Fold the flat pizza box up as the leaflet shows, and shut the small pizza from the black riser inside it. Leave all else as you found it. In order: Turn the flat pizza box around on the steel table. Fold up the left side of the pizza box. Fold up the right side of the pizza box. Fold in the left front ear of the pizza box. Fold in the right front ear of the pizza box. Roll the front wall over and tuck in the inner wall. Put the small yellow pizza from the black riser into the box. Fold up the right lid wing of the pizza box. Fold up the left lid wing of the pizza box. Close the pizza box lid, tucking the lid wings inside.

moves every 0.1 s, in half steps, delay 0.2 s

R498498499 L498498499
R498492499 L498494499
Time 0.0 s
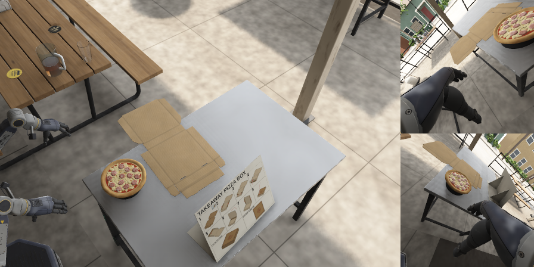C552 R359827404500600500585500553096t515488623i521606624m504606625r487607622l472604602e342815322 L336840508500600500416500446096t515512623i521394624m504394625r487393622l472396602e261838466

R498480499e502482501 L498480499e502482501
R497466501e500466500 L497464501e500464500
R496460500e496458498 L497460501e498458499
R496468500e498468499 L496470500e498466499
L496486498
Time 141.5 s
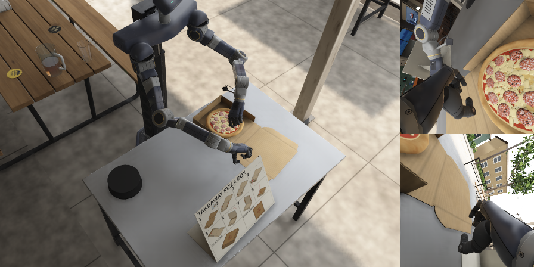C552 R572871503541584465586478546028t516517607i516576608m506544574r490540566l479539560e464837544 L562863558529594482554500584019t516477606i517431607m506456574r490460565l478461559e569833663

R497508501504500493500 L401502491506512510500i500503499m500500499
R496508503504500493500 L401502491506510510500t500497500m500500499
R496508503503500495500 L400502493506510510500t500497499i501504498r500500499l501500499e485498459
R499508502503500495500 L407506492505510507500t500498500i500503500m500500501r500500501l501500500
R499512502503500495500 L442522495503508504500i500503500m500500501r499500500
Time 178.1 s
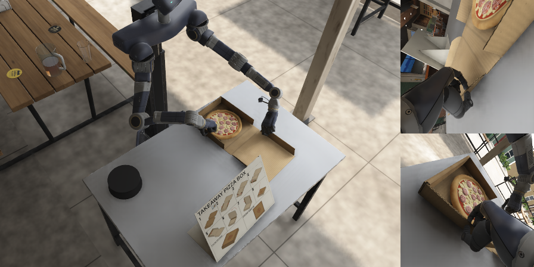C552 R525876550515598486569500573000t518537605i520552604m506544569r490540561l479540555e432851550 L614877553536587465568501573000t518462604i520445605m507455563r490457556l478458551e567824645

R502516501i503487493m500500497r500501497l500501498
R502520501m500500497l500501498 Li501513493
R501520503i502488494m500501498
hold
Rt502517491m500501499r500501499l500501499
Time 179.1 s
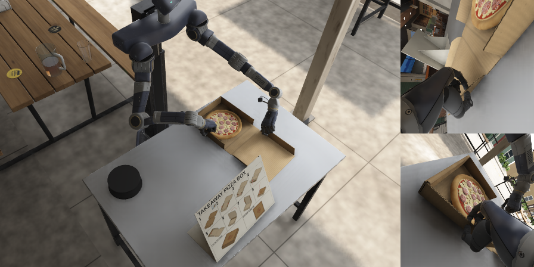C552 R525877550516598486569500573000t518538604i520553605m507545563r490542556l478542551e432851550 L614877554537586465568500573000t518462604i520445606m507455563r490457556l478458551e567824646

L491466513495500493500i503516489e509508539
R500516500 L491468513495500493500e509504534
L488470514495500493500e506508532
L485472515494500495500e503512533
L483474516494500495500
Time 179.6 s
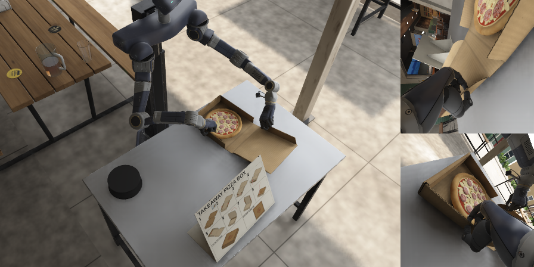C552 R526877550516598486569500573000t517538604i520553605m507545563r490543555l478542551e432851550 L611868557543581460568500573000t518461605i519446606m507455563r490457556l478458551e570829658

L481474515494500495500
L480476517497500494500
L479480518497500494500
L476482519494500495500t502484491i504516488
L476482519494500495500
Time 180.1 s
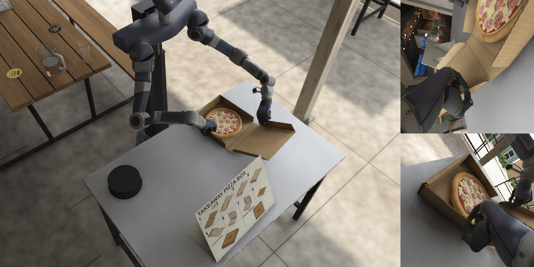C552 R526877550516598486568500573000t517538604i520553605m507545563r490543555l478542551e432851550 L607861561547576455569500573000t518461605i519447606m507455563r490457556l478458551e570833668

L478482520497500494500
L476486519497498494500
L476490521494498495500
L475490523494500495500e491516531
L475492523497500494500
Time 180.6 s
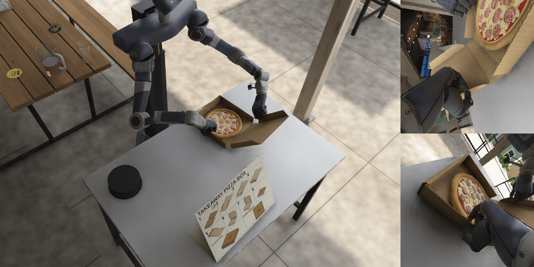C552 R526877551516598486568500573000t517538604i520553605m507545563r490543555l478542551e432851550 L602857566552570451568500573000t519461606i519447606m507455563r490457556l478458551e568838676

L476496521496500495500
L474498520494500495500
L473500522495500493500
L475504523495500493500
L477510522490500488500
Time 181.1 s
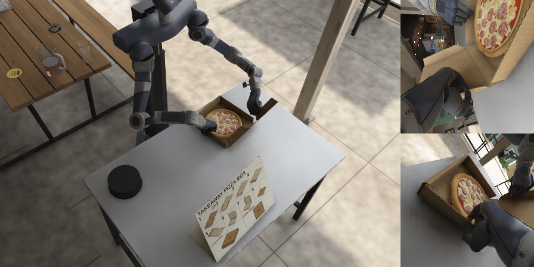C552 R526877551516598486569500573000t517538604i520553605m507545563r490543555l478542551e432851550 L595855572556564447569500573000t519461606i519447606m507455563r490457556l478458551e564843684

L478514520486498484500
L478514520486498484500
L484512514490500488500
L492510507
hold
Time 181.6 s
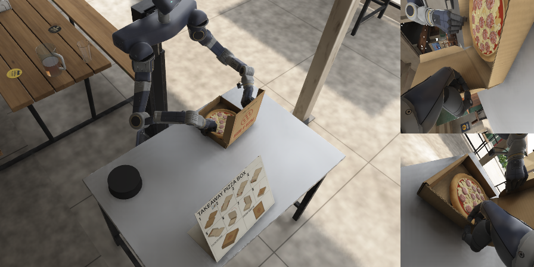C552 R526877551516598486569500573000t517538604i520553605m507545563r490543555l478542551e432851550 L590856577563549440569500573000t518461607i519447606m507455563r490457555l478458551e553853692

hold
R496514498t502513494i502490495
R496510500t501504498i501496498
R496506500t500499500i500501500
R495504502500498500500
R495498504t500497500i499501500
R495490504500498500500t500499500
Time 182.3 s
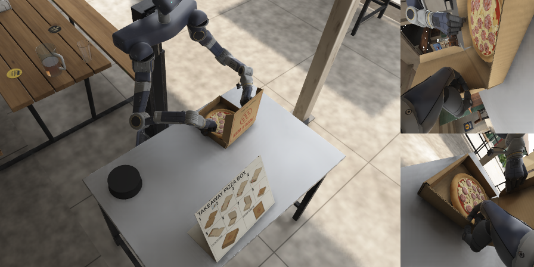C552 R526877551515598486568500573000t517538604i520554605m507545563r490543555l478542551e432851550 L589856577564548439569500572000t518461607i519447606m507455563r490457555l478458551e550855693

R499470502t500494500i499506500m500500501
R499450502t500496501i499506501m500500502r500499502l500499501
R499442502t500490503i498513502m500498507r500500504l500499503
R497440496t500496502i499506502m500498508r500498504l501497505
R491432473503504499500t500491502i499510501m500499508r500498507l501498506
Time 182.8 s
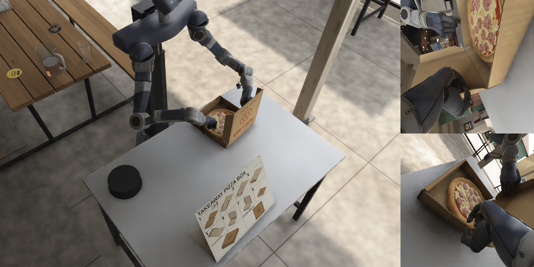C552 R525870551515598486567500574005t517532605i518560606m507545564r490543556l478541551e433849548 L589856577564548439569500572000t518461607i519447606m507455563r490457555l478458551e550855693

R484426449505508498500t500496500i499504501l501499503e497460467
R479424437506508497500t500492500i499508500m500500503r500501503l501500502e492456467
R478422434506508497500t500497499i500503500r500500502l501500502e493456469
R478422434506510497500t498493500i499507500r500500502l500500502e497456471
R479422437506510497500t499497500i499504500r500499502l500500502e499454472
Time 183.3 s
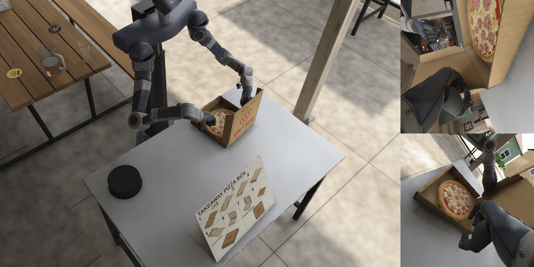C552 R522850540517598489571496570020t517522607i517572608m507543574r490541564l479539557e433840540 L589856577564548439569500572000t518461607i519447606m507455563r490457555l478458551e550855693

R480422438506510497500t499494502i499506501e501450471
R487426439506508497500
R515444445505508496500t499494505i499506506
R549460453505508496500t499497503i499503504
R565468457505508496500t500493509i500503508
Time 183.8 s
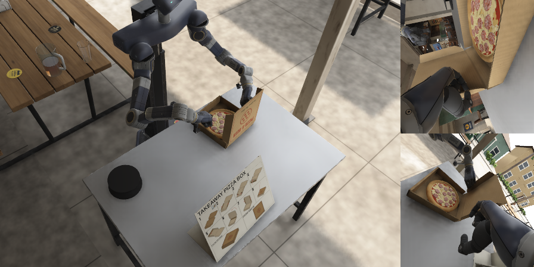C552 R517829522520598493577489563031t516515608i516579609m507543574r490541566l479539559e433827533 L589856577564548440569500573000t518461607i519447606m507455563r490457555l478458551e550855693

R565468457504508493500t500497504i500503505
R565468457502508492500t500494509i500507510
R563468456504510493500t500498505i500504505e551452497
R563468456504510493500t500494507i500506506e554448501
R563472465503508495500e555448506
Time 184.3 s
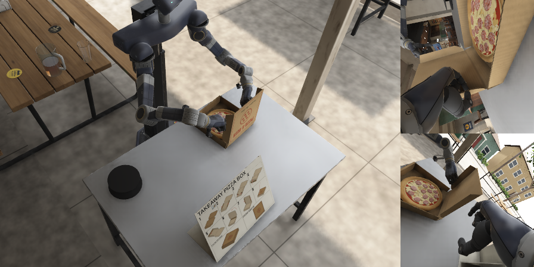C552 R535821510524597497580482557043t515507618i515588621m507543574r490540566l479539559e447816529 L589856577564548440569500573000t518461607i519447606m507455563r490457555l478458551e550855693

R557486503500504496500t499496503i500503503
R550500542t500498501
R546506560t501498501
R547506562t500499500
R547508561
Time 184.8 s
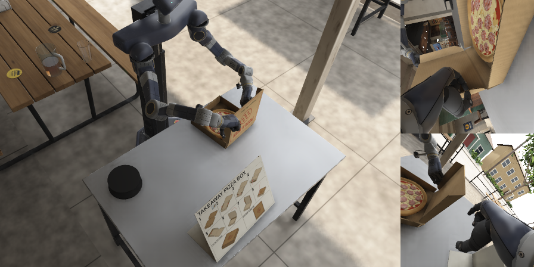C552 R550816510528596497582478553051t515502624i515592626m507543574r490540566l479539559e459807530 L589856577564548440569500573000t518461607i519447606m507455563r490457555l478458551e550855693

R541508560
R511504548e499512502
R481500537
R464498531
R465500529
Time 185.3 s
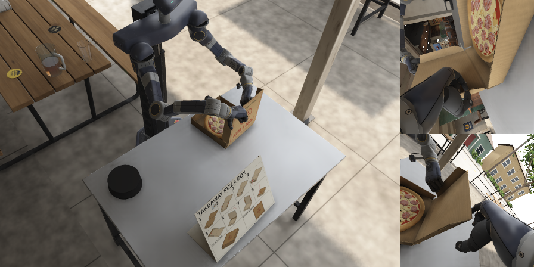C552 R559818524528596497582478553051t515501624i515592626m507543574r490541566l479539559e463811533 L589856577564548439569500572000t518461607i519447606m507455563r490457555l478458551e550855693

R479500518
R492500507
hold
Ri501500500
R499500502500500500500 Lt502487492i503512492
Lt501495498i501504498
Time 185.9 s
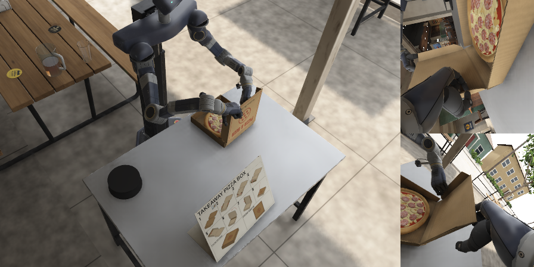C552 R553818529528596497582478552052t515501624i514592625m507543574r490541566l479539559e457815532 L589856578564547439569500572000t517461607i519447606m507455563r490457555l478458550e550855693

Ri501500500 L500506504t500501500i500499500
L499506506501500503500t500502500i500498500
L497504505t501500500i500499500
L495500504502502501500t501500499i500498500
L495496504t501503499i500496500
L495496504500502500500t500509499i498490501m500501505r500500503l501502502
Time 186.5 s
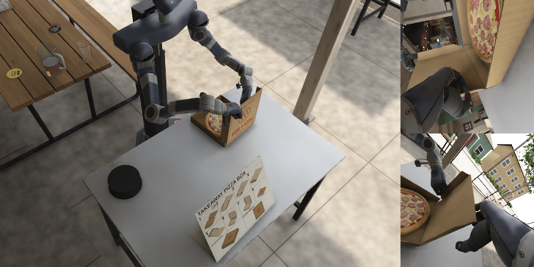C552 R554818529528596497582478552052t514501624i515592625m507543574r490541566l479539559e457815532 L589857578563548439569500572000t517464608i519446606m507455563r490457556l478458551e549856694

R494498503 L490496511t501504499i499495501m500501507r500501504l500501503e500498509
R480498517500504500500 L466488534t500510499i498489501m500502507r500503505l501502506
R467498528500508500500 L446474560502500501500t500507499i499495501m500500506r500502506l500501504
R469496525 L469458565505496512500t499509500i499490500m500500504r500500504
R481496515 L507450560511494526500t499502500i499495500m500499503r500499504l500500502
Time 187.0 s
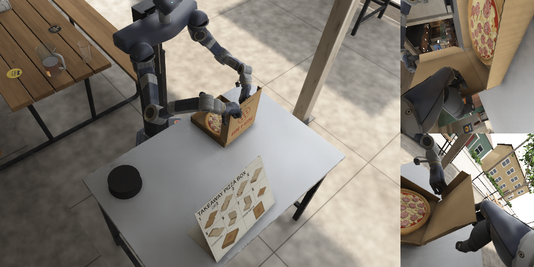C552 R552818530528596497583478551052t514501624i515593625m507543574r490541566l479539559e456817532 L586856582562549439570500571010t518472607i518437607m507457569r490459559l478459554e547856697

R494500508i499499500 L530448556515494532500t499504500i499492500r500500502
R496502507 L534446556515494532500t499502500m500500501r500500502l500500502
R491500509 L531446557516494531500t499506501i499493501r500501501
R488498510 L529444558516494531500e553436519
R488498510e492498498 L528444555516492531500t499506504i499494505e548434516
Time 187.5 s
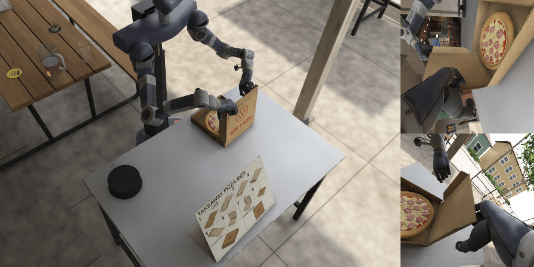C552 R548818534528596496584478549051t514501624i514592625m507543574r490541566l479539559e452819532 L586843599552567447566508575025t516481606i516425608m507456574r490459565l478460558e553849704

R489498508i501500500 L532446548516492531500i499497504l501501501e546436508
R492498507 L537448506513494531500t499506508i500497507e557430478
R492500507 L542450459513496531500t500503505i500497505e564424445
R493500505 L544450437513496531500t500506509i500493510e562420424
R491500504 L543450434511494531500t500503505i500496504e551422418
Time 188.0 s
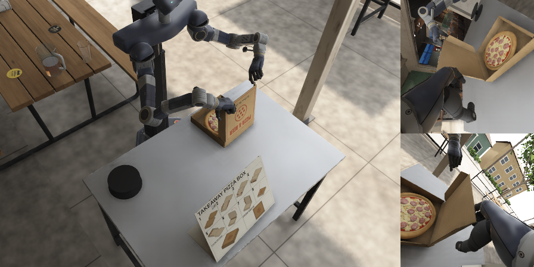C552 R545818536528596496584478549051t514501624i515592625m507543574r490541566l479539559e450820531 L595829610532586460558515580036t515488612i515418613m507457574r490460566l479461559e567832705

R490500506 L544450437511494531500t500506507i500496507e541420413
R489498508 L536454440510496528500t500504505i500496504
L499474445505496516500t501503504
R496500503 L459496449t501502502
L442506452
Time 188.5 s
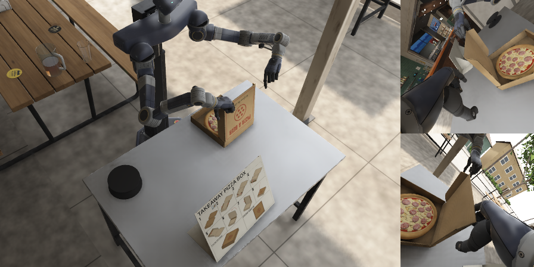C552 R544818538528596496584478549051t514501624i515592625m507543574r490541566l479539559e449821531 L606817593506596472549522584049t515497622i515410624m507457574r490460566l479461560e579810682

L442506452498500499500e498510478
L442508452t499501500e499502479
Ri500501500 L444508455e499504477
L465504473
hold
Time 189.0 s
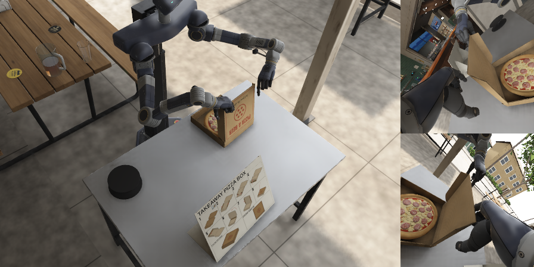C552 R544818538528596496584478549051t514501624i515592625m507543574r490541566l479539559e449821531 L592817579504596472548522585051t516498625i515408625m507457574r490460566l479461560e579811676

L497498501
Ri500499500
hold
hold
L498500504
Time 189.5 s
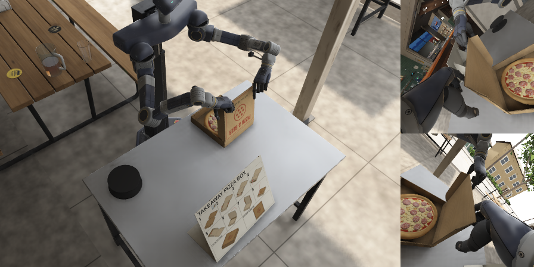C552 R544818538528596496584478549052t514501624i515592625m507543574r490541566l479539559e449821531 L588818575504596472548523585052t515499625i515408625m507457574r490460566l479461560e579811674

L500500504
hold
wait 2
R499498515 L478500507
R501500528 L460500513
R501500532 L453500516
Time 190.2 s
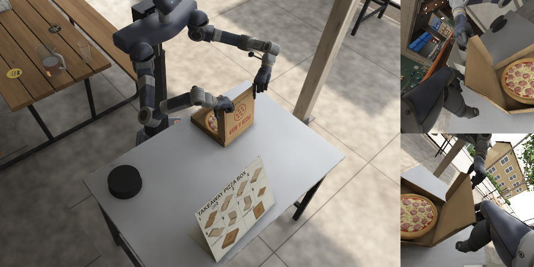C552 R544818538528596496584478549052t514501624i515592625m507543574r490541566l479539559e449821531 L588818576504596472548523585052t515499625i515408625m507457574r490460566l479461560e579812674

R501500532 L453500516
R497502537 L454502510
R493506539m499500501 L457506509
R484508535t501502501 L461508514t501498500e497510514
R478508534t502504501 L465508520t503495501e497508519
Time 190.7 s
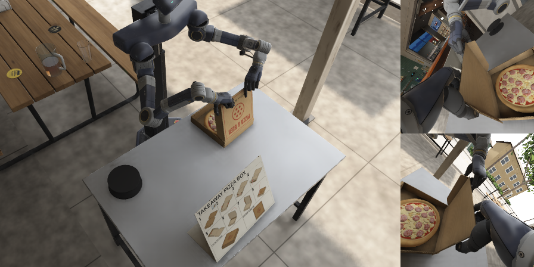C552 R544819547527596496584478549054t513498624i515592625m507543574r490541566l479539559e450822532 L576819579505596472548523585055t513502624i515408625m507457574r490460566l479461560e578815678

R475508532t503506501 L467508524t504492501
R473510531t504509501 L467510524t504491501
R474514529t505510501 L469514525t504490501
R473518531t505511501e478518504 L467516525t505490501
R473518531t505511501 L467518525t505489501
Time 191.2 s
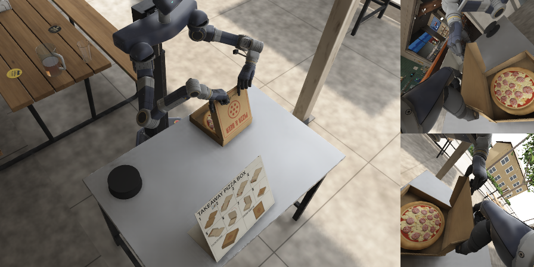C552 R538821554528596496584478549057t513496624i515592625m506543575r490541566l479539559e446827533 L568822585505596472548522585056t513503624i515408625m507457574r490460566l479461560e577819684

R473518531t505511501 L468518526
R473520531t505511501 L469520525t505488501
R475522530t505512501 L469522525t505488501e487518525
R476524528 L470524523t505488501
R476524528t505513501 L470524523t506488501
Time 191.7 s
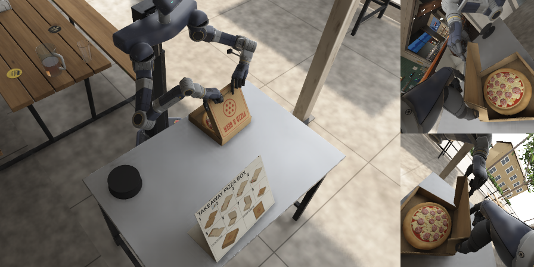C552 R531827562527596496584478550054t514498624i515592625m506543575r490541566l479539559e440832535 L561827592505596472548522585054t514502624i515408625m507457574r490460566l479461560e574826691

R475526526 L471526521t506487501
R475528526 L473528522
R476530524t505513502 L476532521t506487501
R477532522 L476534521
R473542518 L480538526
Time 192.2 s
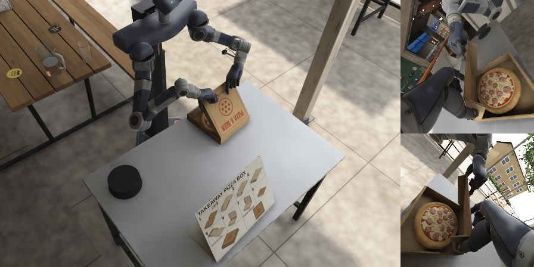C552 R524834567528596496584478549052t515501624i514593625m506543575r490541566l479539559e434840540 L555834599505596472548522585052t513499624i515408625m507457574r490460566l479461560e569832697

R469550513i504494502m501500499 L484546530t508488501i503504501
R467558508t503507500i505491502e461538541 L489550530t508488502i505508503
R465568507t501505500i505489503m501498501e457542548 L491554531i506513503
R509490500500500500500t497501500i503489503m500496503 L501490489500500500500t503494501i507516504m499501502
R524454497t496502500i503486503m500499499r500500498l500500498 Lt500498500i505515503
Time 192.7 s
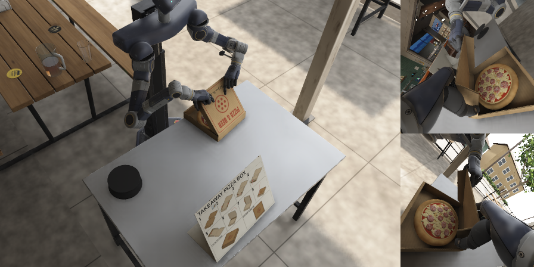C552 R517841569529595496584476549050t519508625i512600623m506546572r490540566l479539559e426847547 L553842606504595470547524585051t519493625i511398623m507456573r490460566l479461560e561840705

Rt497506500i500491501m500500497r500500497l501500497 L501482489t498499500
Rt499509500i500492500m500500497 Lt498498500i501503500
Rt499511500i500493500m500500497r500500497l501501497 Lt497498500i500502500
Rt500495499i500508499m500500503r500500502l500500502 Lt497499500i500500499
Rt500493499r500500502 Li500499500
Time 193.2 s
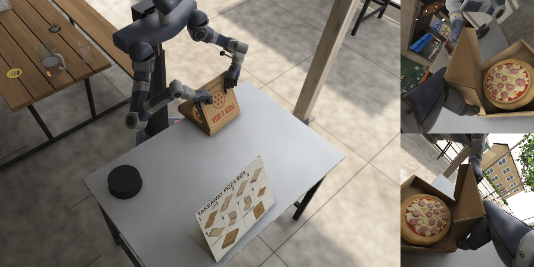C552 R519837569530595496584475548042t515506625i515583626m506544571r490540563l479539557e428847546 L553839603505595470546525585045t518495625i517413626m506457575r490460566l479461560e562839703

Rt500492499l500500504 Lt498499499i500498499
Rr500500502l500500502 Lt499499499i500497500
Rt501498500 Li499496499
Lt500499500
Rt501501500 Li499498500
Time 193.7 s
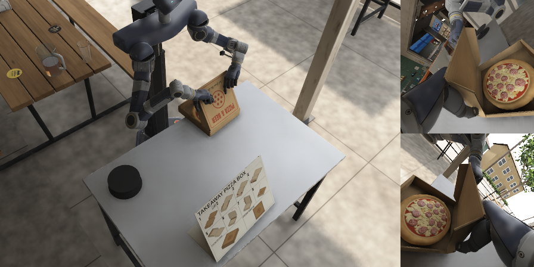C552 R520837569531595496584475548054t514499624i515592626m506544574r490540565l479539560e428846546 L553839604505595470547525585049t514497624i517411626m506457575r490460566l479461560e562839703

Lt501499500i499499500
R501502503500496500500t501502500 L494500495501506498500
R507508508499490502500t501502501 L491500486503514499500
R511510510499484502500t501503501 L490502481503520499500
R512512511499484502500t501505501 L488504480503520499500
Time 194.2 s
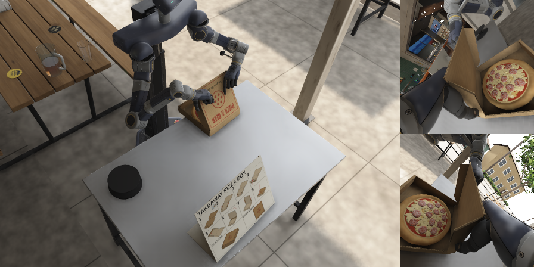C552 R520838569530595497583475550055t515498624i515592626m506544574r490540566l479539560e428846546 L553839603504595470550524583052t514500624i515408625m506457575r490460566l479461560e563839703

R510508507499490502500t501508501 L489502486503514499500t502495501
Rt501510501 L491500491
R512502495500498500500t501512501 L503500486499502502500t501491501e509490491
R524502481t501513501 L516500474t501489501
R532502474t501513501 L525500465t500488501
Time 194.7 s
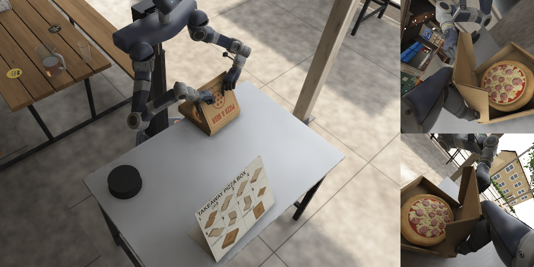C552 R522839571528596498579478558058t515495624i515592626m506544574r490540566l479539560e431845544 L552840600501596472559522578057t515505624i515408625m506457575r490460566l479461560e566836697

R535502471t500514501 L528502463t500486501
R535502471t499515501 L527500465t499485501
R533500475t498515501 L526500466t499484501
R524500483t497516501 L516500474t499484501
Rt497517501 Lt499483501
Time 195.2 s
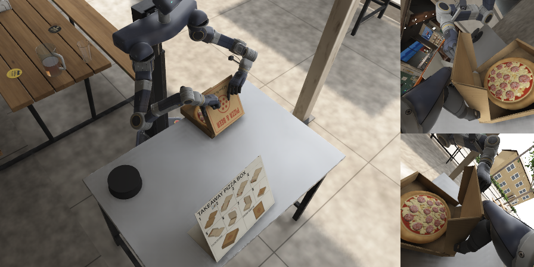C552 R530840562527596499579479558056t517497624i515592626m506544574r490540566l479539560e436842542 L560840591500596473559522578056t516504624i515408625m506457575r490460566l479461560e570833691

R504500505t497518501 L496500495t500482501
hold
Rt497519501 Lt500481501
R514500494t497520501 L506500485t500480501
R531500480t497521501 L520500470t500479501
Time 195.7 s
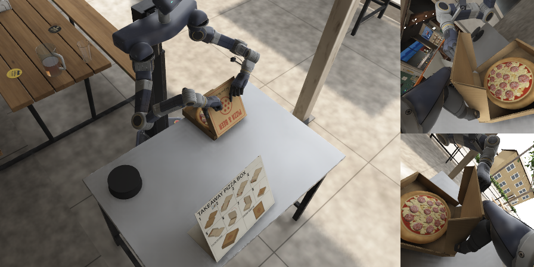C552 R532840560527596499579478558056t516497624i515592626m506544574r490540566l479539560e437841541 L562840590500596473559522578056t515503624i515408625m506457575r490460566l479461560e571832689

R541500469e521482490 L530500459e512482468
R542500467t498522500e523480490 L532498456t500479500
R541500469t498522500e526484493 L529498457t500478500
R541500469t498522500e528486494 L528498458
R542500470t498522500e530484495 L528498458t501478500
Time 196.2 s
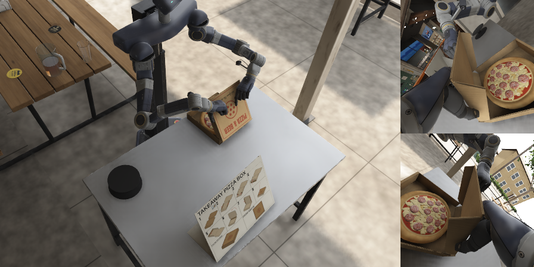C552 R540840552527596499579479558054t515499624i515592626m506544574r490540566l479539560e442837538 L570840582500596473559522578054t514501624i515408625m506457575r490460566l479461560e573828683

R542500470t498522500 L529498457
R542500470t498523500 L529498457
R542498470 L527498456t502478500
R542498470 L527498456
R542500472 L527498456
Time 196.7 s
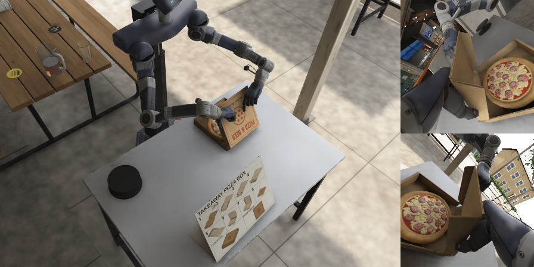C552 R550840541527596499579479558053t515500624i515592626m506544574r490540566l479539560e449831536 L580840571500596473559522578052t514500624i515408625m506457575r490460566l479461560e575823673

R531498484t499524500 L517498468t503478500
R516498499
L492496494
Lt503477501
hold
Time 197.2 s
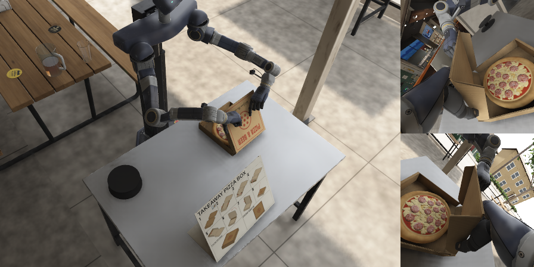C552 R556840535527596499579479558052t515500624i515592626m506544574r490540566l479539560e456827536 L587840565501596473559521578052t514500624i515408625m506457575r490460566l479461560e575819664

R497498519t499524499 L482498500
R484498527500500496500 L469496508497502501500t503478500
R477500535t499524499e474520502 L462500516t504478500e500512522
R476506537t499524499 L460506520
R480514539 L462514521t505478500
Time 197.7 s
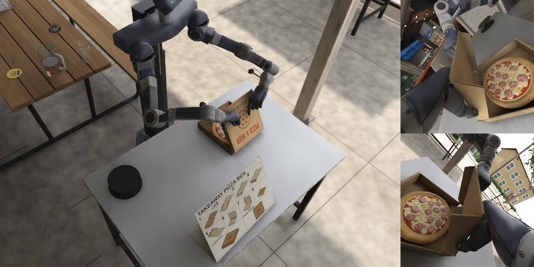C552 R553840537527596499579479557052t515501624i515592626m506544574r490540566l479539560e454828536 L584840567501596473560522577051t514499625i515408625m506457575r490460566l479461560e575820666

R481526537 L465524520499502502500
R484538535 L467536517
R487548534 L466548514t508479500
R489554535t502519500 L467554512t508480500
R491558536t502517500 L465560511t509481500i502503501
